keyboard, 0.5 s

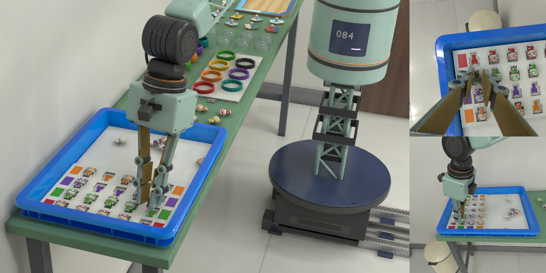R -95 785 1070, -12 97 -20, -85 0 52, 19. Camera 847, 1 51 86, 100 -3 0

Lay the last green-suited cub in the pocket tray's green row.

> a5 f12 w1 q2 x6
